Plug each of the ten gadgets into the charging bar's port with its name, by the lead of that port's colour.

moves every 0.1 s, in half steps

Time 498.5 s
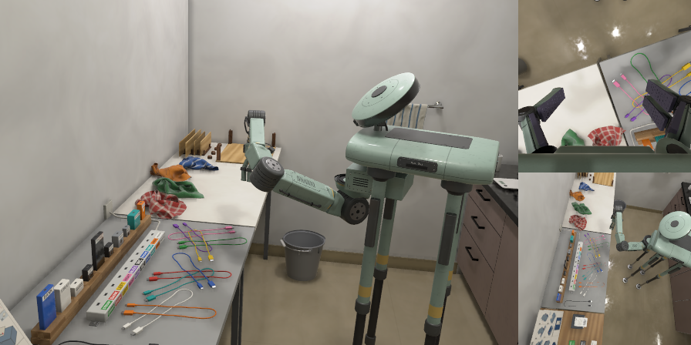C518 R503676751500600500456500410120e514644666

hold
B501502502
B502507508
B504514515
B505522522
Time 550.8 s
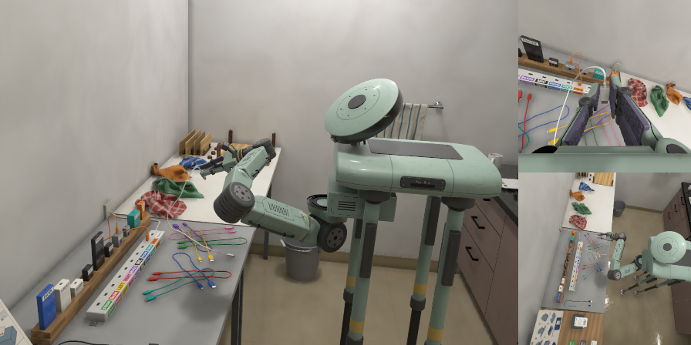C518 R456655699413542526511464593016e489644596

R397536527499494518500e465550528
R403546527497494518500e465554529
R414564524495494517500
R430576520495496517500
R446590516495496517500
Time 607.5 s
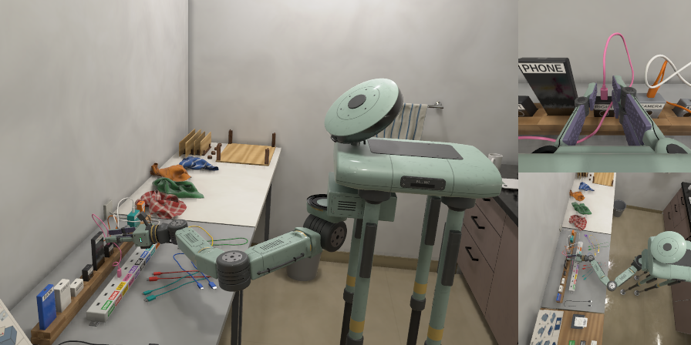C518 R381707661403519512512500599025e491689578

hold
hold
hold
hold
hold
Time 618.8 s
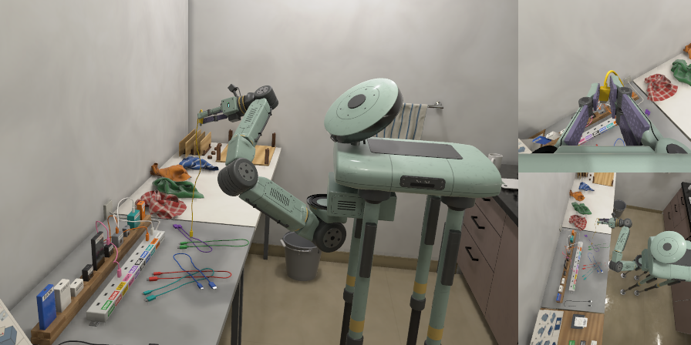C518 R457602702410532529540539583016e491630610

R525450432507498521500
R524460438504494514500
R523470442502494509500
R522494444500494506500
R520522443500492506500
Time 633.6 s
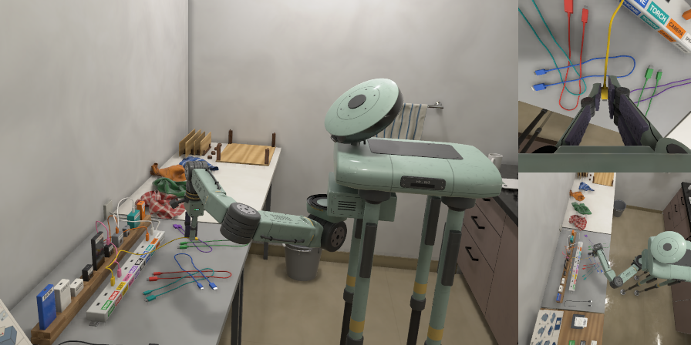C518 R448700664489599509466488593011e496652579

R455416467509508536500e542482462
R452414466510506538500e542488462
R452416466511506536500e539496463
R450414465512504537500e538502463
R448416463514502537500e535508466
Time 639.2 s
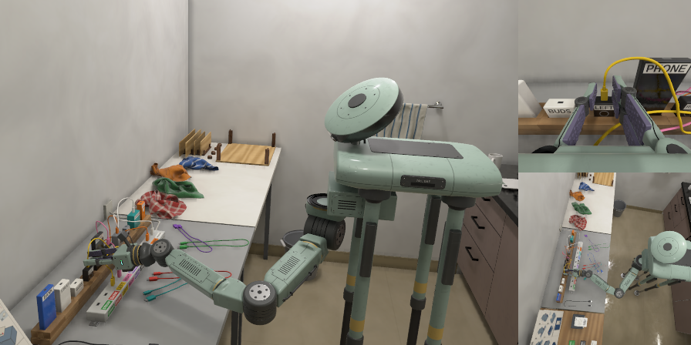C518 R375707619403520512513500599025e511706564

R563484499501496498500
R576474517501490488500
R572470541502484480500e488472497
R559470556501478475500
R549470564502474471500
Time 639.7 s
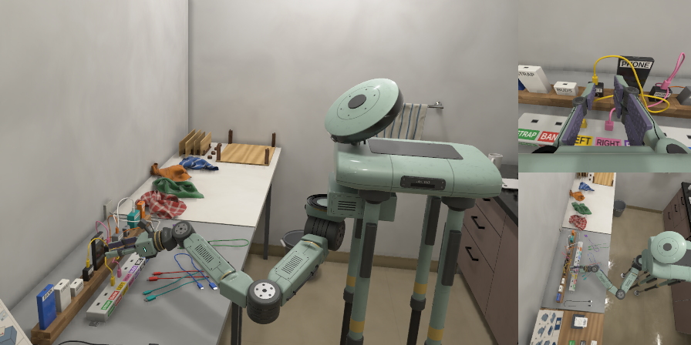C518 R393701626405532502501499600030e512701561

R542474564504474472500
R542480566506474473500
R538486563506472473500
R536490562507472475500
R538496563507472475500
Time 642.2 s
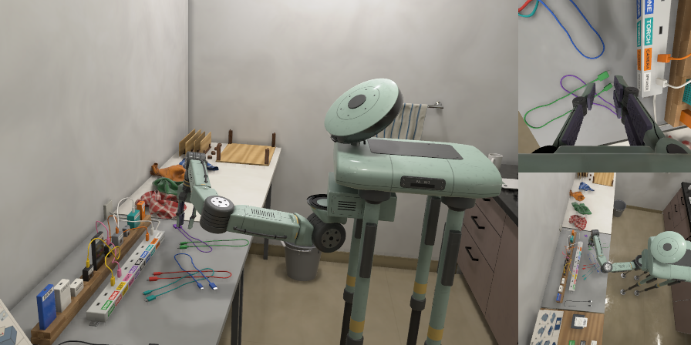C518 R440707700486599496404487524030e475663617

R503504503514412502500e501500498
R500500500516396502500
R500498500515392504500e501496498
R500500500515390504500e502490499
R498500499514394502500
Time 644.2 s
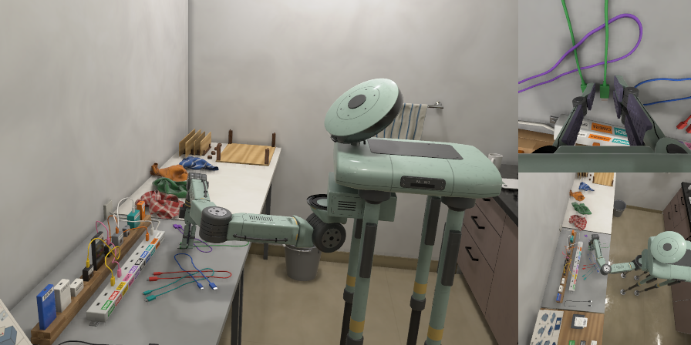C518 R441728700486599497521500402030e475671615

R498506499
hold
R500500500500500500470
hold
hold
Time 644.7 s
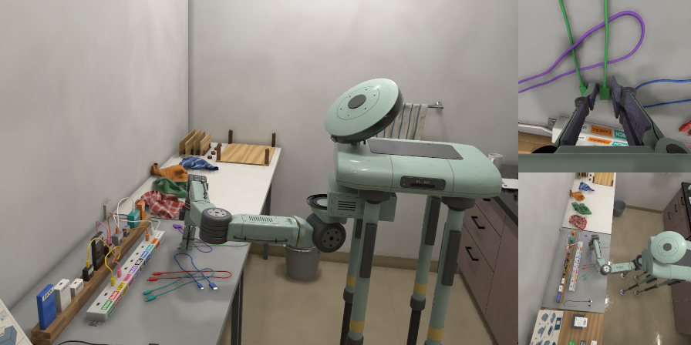C518 R441729700486599497521500402022e475671615

hold
hold
hold
hold
hold
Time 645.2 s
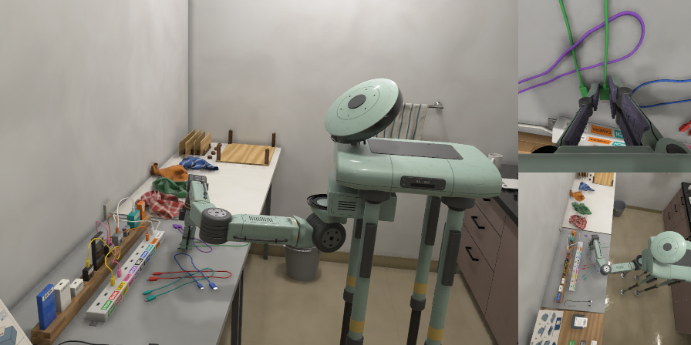C518 R441729700486599497521500402016e475671615

hold
hold
R500468500501510498500
R500436500499522496500
R504426501497532495500e505462505
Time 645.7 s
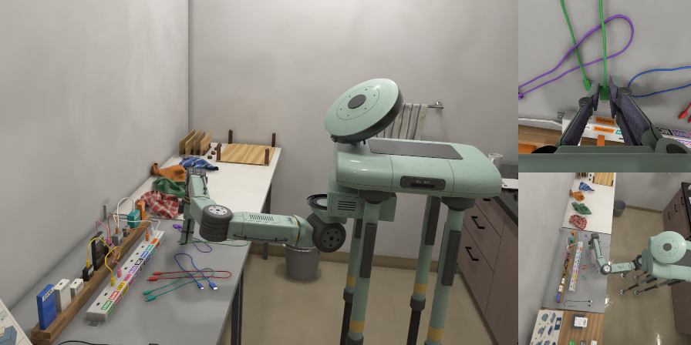C518 R441720700487599498511499401016e475669615

R507438504496536493500
R509452505493538494500
R511462505491538493500
R513466506491536495500
R513468506493538496500
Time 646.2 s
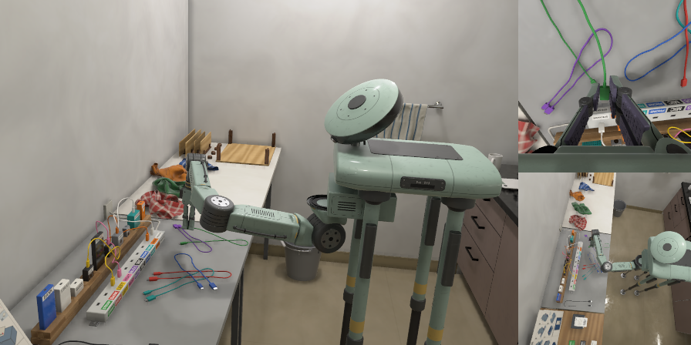C518 R443709701491600495479494402016e475662618

R513474506493538496500e499484516
R511476505491536495500e501480517
R507484504494520498500
R503494503498506499500
R500500500
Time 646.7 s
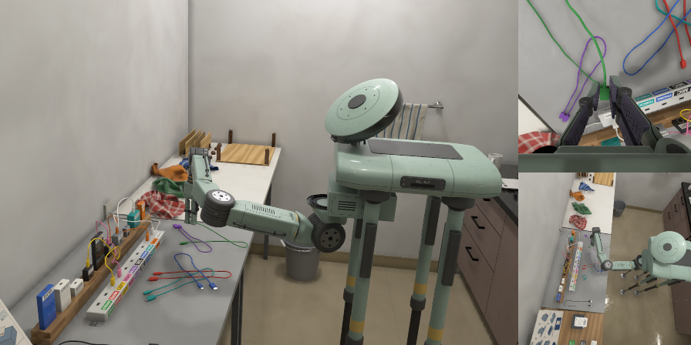C518 R446704702493599492456490411016e476659622

hold
hold
hold
R505490504496516501500e502486507
R513478506492532500500e509460511
R517472507490536499500e511458513
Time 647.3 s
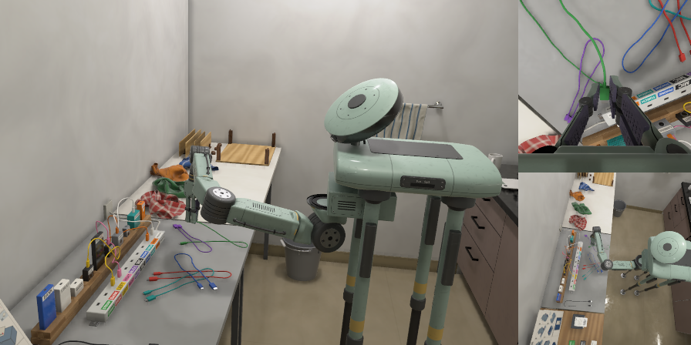C518 R447702703491599490446487417016e476655623

R515474506490536499500e506476514
R513476506490538499500e504484514
R513474506492538500500e504484514
R515474506491536502500e505484512
R515474506491536504500
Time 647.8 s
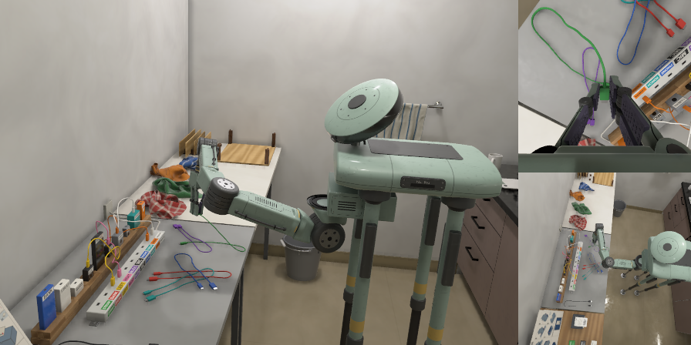C518 R451695704487598485421481441016e478650626

R515474506491538504500
R515476506491538504500
R517476507491538504500
R517474507492536506500
R515474504492536506500e509478498
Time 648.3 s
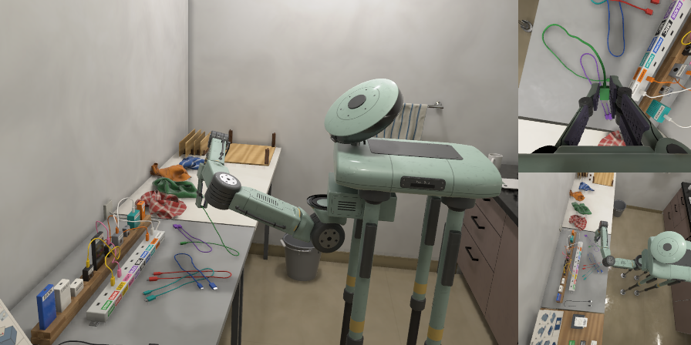C518 R455688706477596483407473475016e479646628

R515474504492536506500
R517474505494538507500
R517474505494538507500
R515474504494536507500
R515474504493536509500e510482488
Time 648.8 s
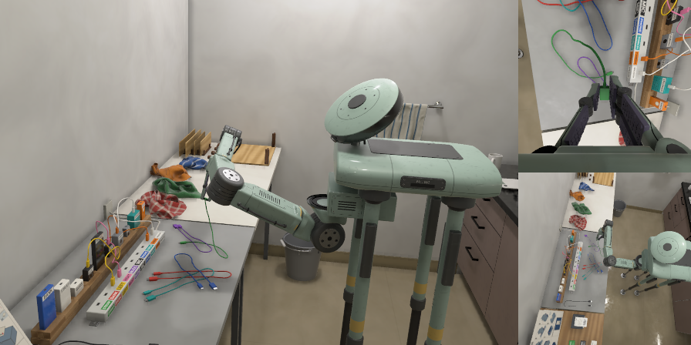C518 R460681707466593488406467510016e481642626

R515472504493538509500
R516470502494538507500
R513468504494536507500
R513468504493536509500e498504491
R513466504493536509500e499504489
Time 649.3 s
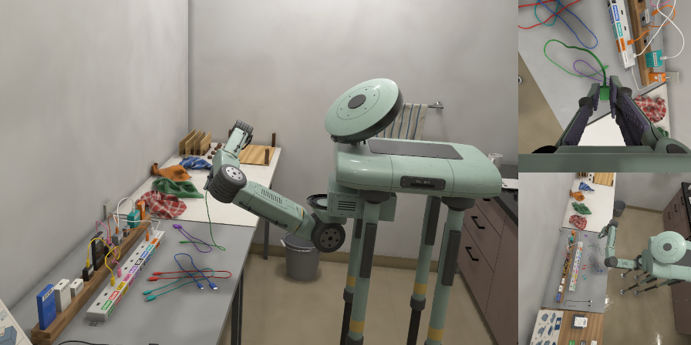C518 R463673708456590495417462540016e482639623

R514464502493536509500e504496487
R514462502493536509500e508490486
R513462504493536510500
R512462503491536510500
R512460503491536510500
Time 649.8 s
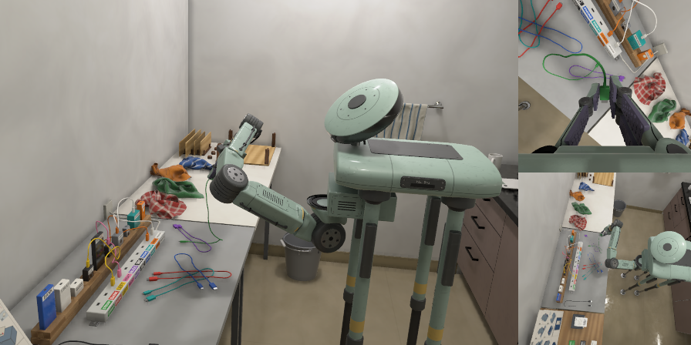C518 R467662709448585507442459570016e484638620

R512456503492536512500
R510456501492534512500
R510454501492536512500
R510456501492534514500e509490484
R510454503491534516500e509488484
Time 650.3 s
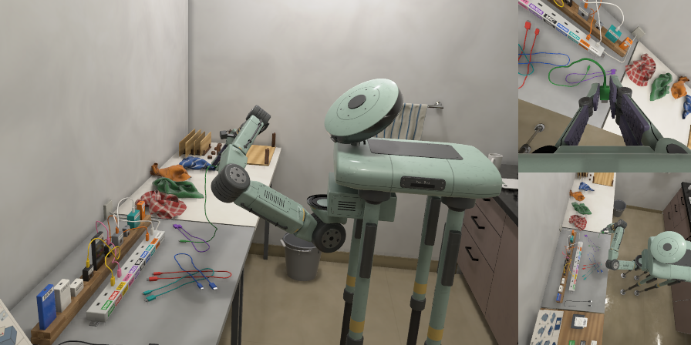C518 R470650709443580519474460588016e486636617

R512450503493534517500e508490486
R510450501493532517500
R506450500493530519500
R506446502492530523500
R508444502491530524500
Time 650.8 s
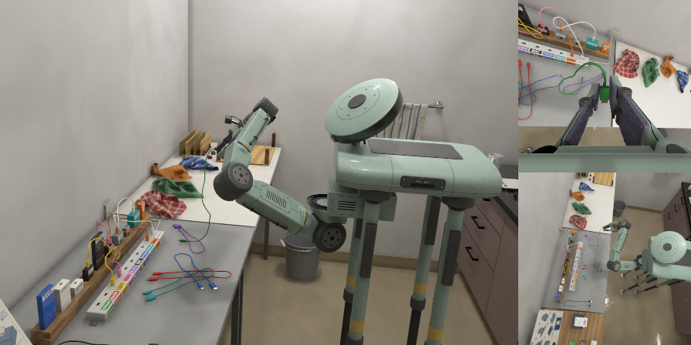C518 R473638710438572531505465593016e488634613

R508442500490526526500
R506440500490522528500
R504440499489520532500e518478488
R502442501489518532500e518480486
R502442501490516535500
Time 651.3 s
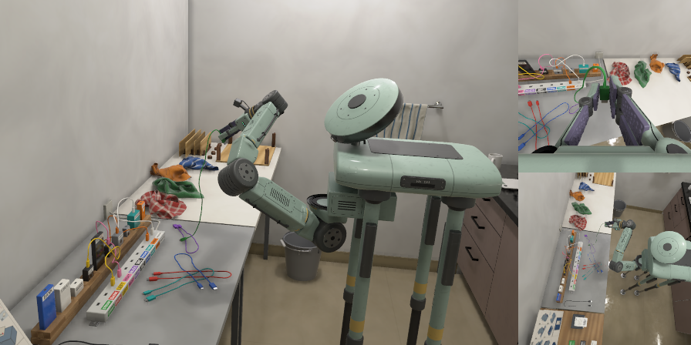C518 R474620710427556540536482592016e492629611

R502444499493516533500e504498493
R502446499493516533500e498506493
R501454498494514529500e499504489
R500472500497508518500
R500490500500504506500
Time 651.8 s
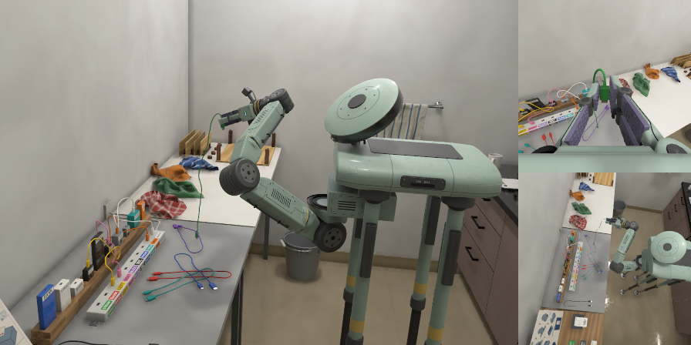C518 R475607710420539546550499587016e492628609

hold
hold
hold
hold
R500502500
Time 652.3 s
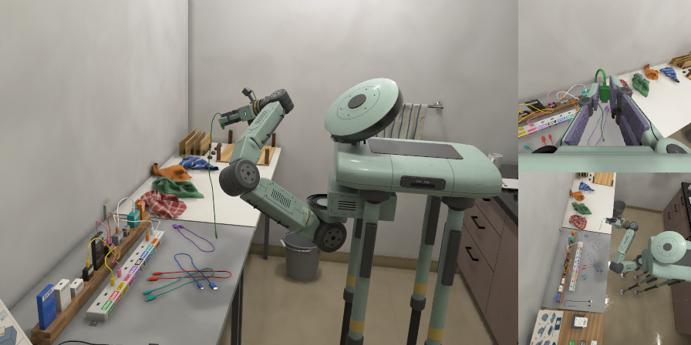C518 R475607710420538547550499586016e492629609

hold
R500502500
hold
hold
hold
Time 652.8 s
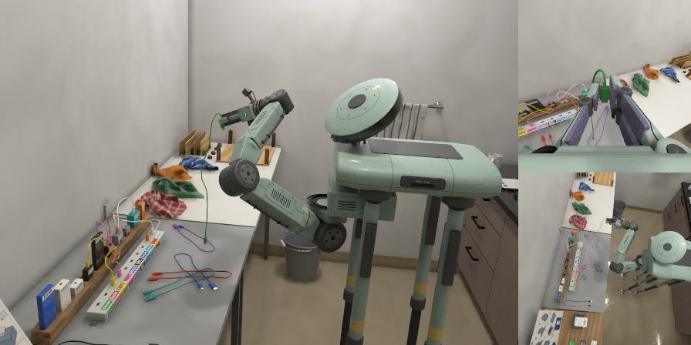C518 R475608710420538547550499586016e492629609

hold
hold
hold
hold
hold
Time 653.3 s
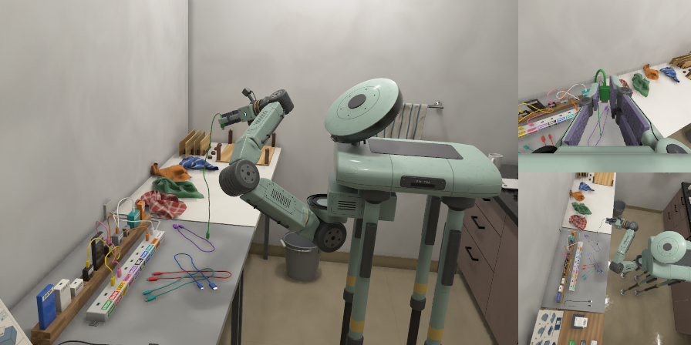C518 R475608710420538547550498586016e492629609

hold
hold
hold
hold
hold
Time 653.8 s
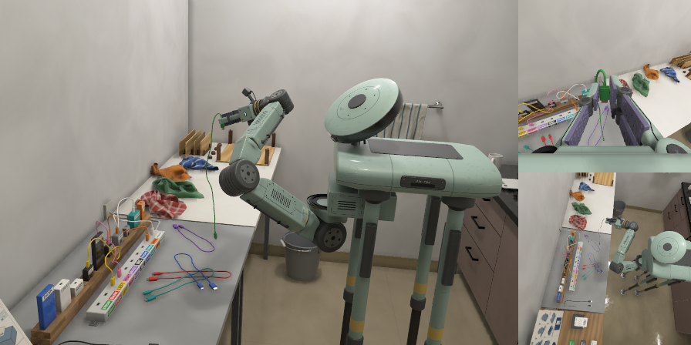C518 R475608710420538547550499586016e492629609

hold
hold
R503472474497498510500
R505444447493496519500
R509438432490496522500
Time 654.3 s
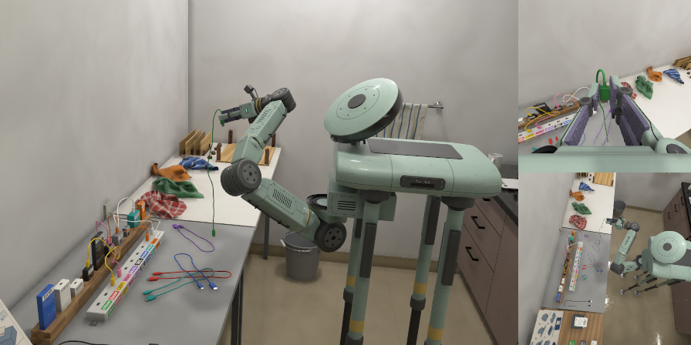C518 R475602704417534545549504587016e494628606

R506450433492496523500
R504460433492494523500
R504468433490494522500
R507478431490494520500
R506486427491492516500
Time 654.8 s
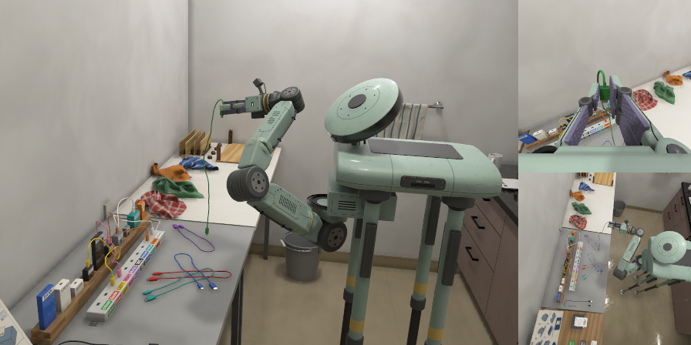C518 R477592685410520539543521588016e499629594

R506492421491488510500
R508498413492484506500
R510500407492482506500e548510434
R509500403490482506500e570506422
R510500399489478503500e587498421
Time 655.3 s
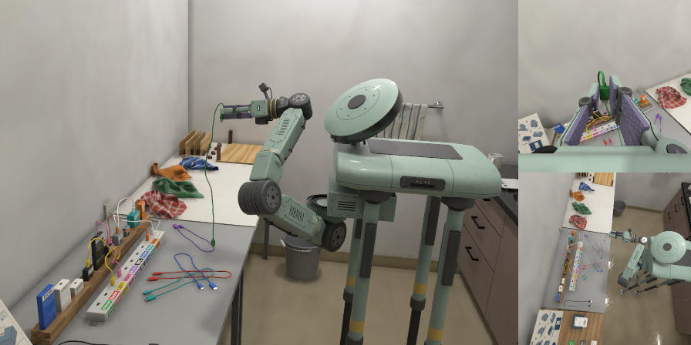C518 R479591661404515525528532591016e510633577

R509500403490474499500e594492431
R507500408488474497500e593492443
R508500413490476497500e570500459
R506504419493476496500
R504512426493478494500
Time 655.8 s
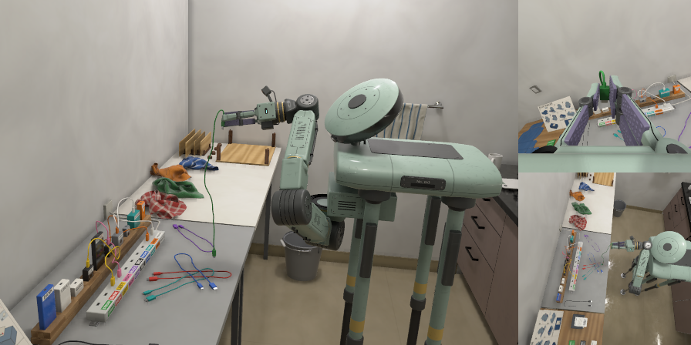C518 R482591636402518501508540591016e530633563

R504520433494478490500
R504528435497478489500
R504538435499480489500
R503546437499480489500e548522470
R504556435499480489500e574520467
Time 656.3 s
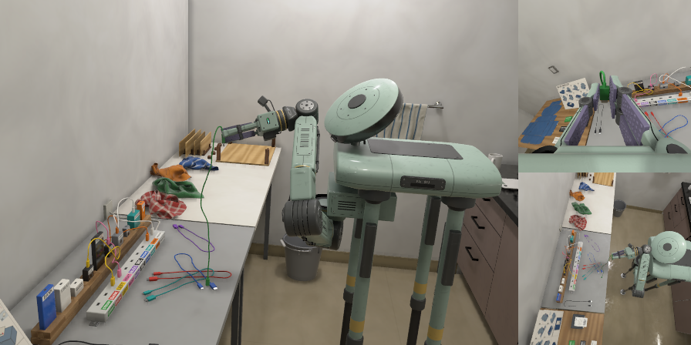C518 R483600618405526482494542590016e539638557

R506566443499480489500e594516470
R503580468502482484500e579504485
R498592491506482479500e524500496
R494600500507484475500e487500503
R488606499507484475500e489502501
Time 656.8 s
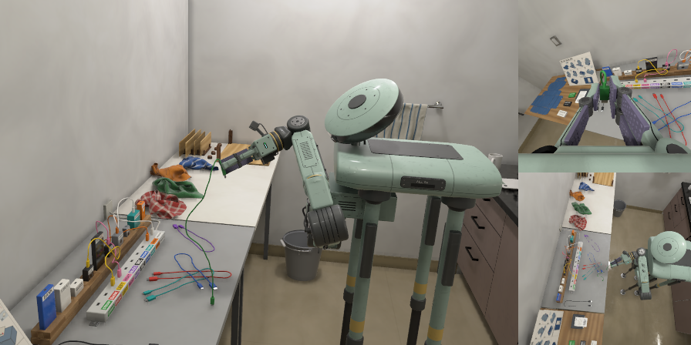C518 R483623611415541467486542590016e551640553

R475600493506486479500e511498499
R458590488506492485500e518506495
R437576480506500493500e504526487
R418560473504506501500e489546480
R409540468504510507500e483558479
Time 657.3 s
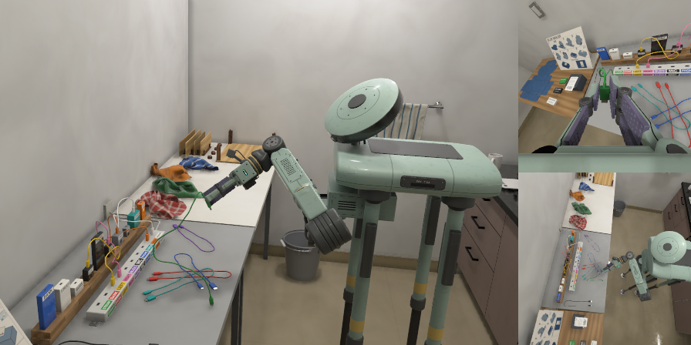C518 R469645606422552465485539591016e552645551

R403530466503514511500e483566479
R402526466502514515500e483568479
R402526466502514515500e482568482
R402526466502516515500e483570487
R404526465501516517500
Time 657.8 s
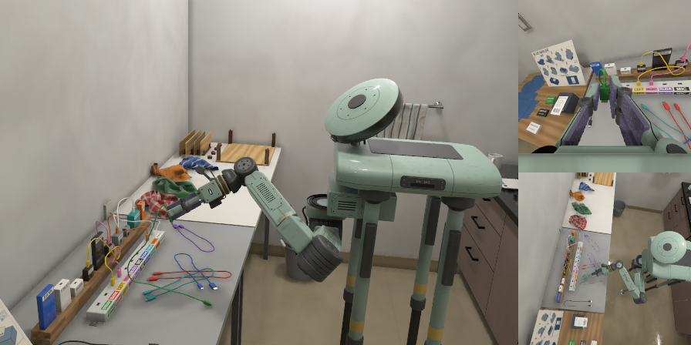C518 R445653598415545475491535593016e547662546

R404526465501514517500
R406532465501514517500
R409546468503516518500
R421558469503516518500
R435572473503516518500
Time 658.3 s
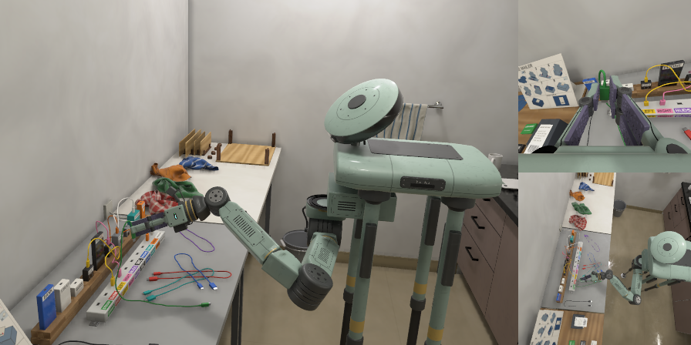C518 R421664589406533488499532595016e542683545

R448586479506516516500
R463594485509514513500
R472600488509512511500e529570508
R480602490512510510500e536544504
R486598492514508508500e529538506
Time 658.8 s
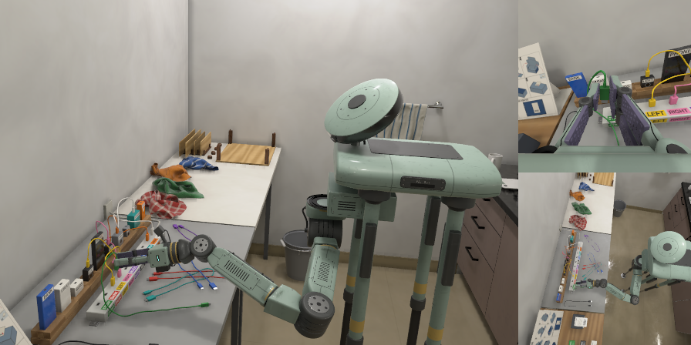C518 R409691584402521503508524597016e548704547

R493560496511506505500e517526505
R497520497e506508502
R500500500e498496499
Re498498499
hold
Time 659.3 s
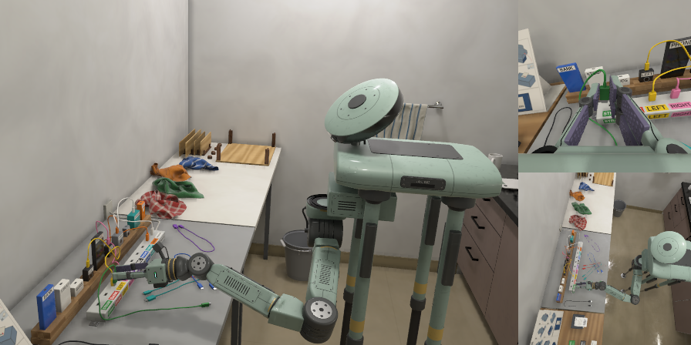C518 R408699584402518507511520597016e550708548

R500500500
hold
Re503466490
Re505436483
Re503422482
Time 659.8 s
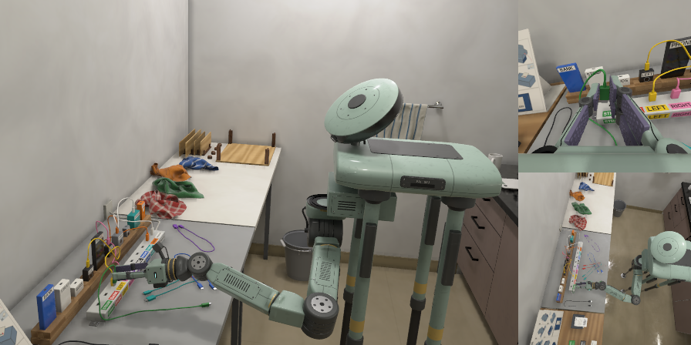C518 R408699584402518507510520597016e551701546

Re502424486
Re501428490
Re500430494
Re499432496
Re496440499
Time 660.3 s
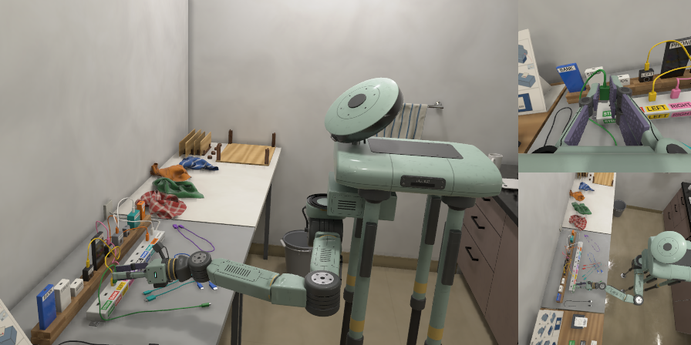C518 R408699584402518507511520597016e551682544

hold
hold
hold
R496538499515502500500
R490572499527504499500
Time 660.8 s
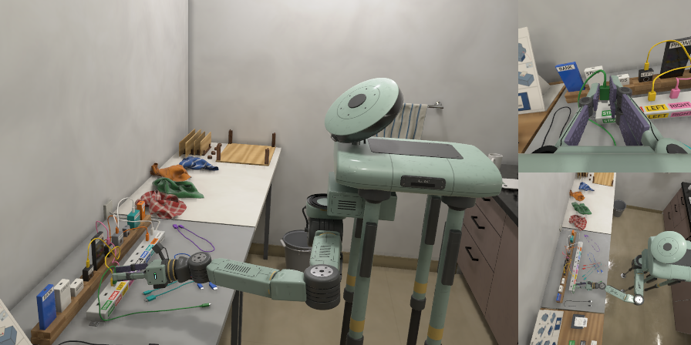C518 R408700584402518507511519598016e550681544

R469572500527502499500
R449550504521500500500
R440528508511500499500
R446512508
R467502505
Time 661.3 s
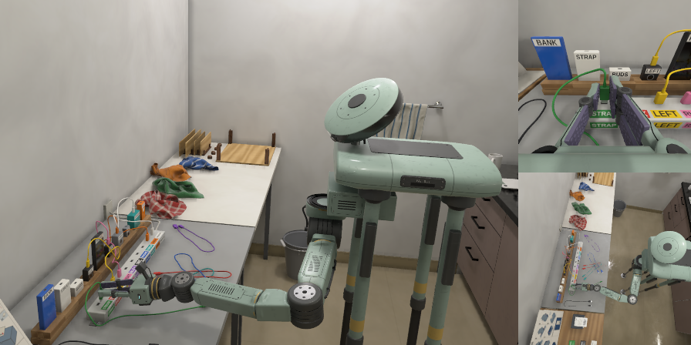C518 R395714585402517512513500599016e540696547

hold
hold
hold
hold
hold
